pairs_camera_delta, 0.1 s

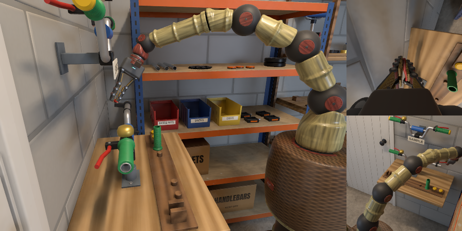R -250 -74 914, -47 88 -6, 78 45 44, 8. Base. Camera 435, 0 -95 -32

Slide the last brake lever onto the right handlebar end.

position x=+5 y=+15 z=-28 rotation rx=+0.7 ry=+1.8 rz=-5.4 grip=-8 | base forward=+0 left=+0 turn_left=+0.0
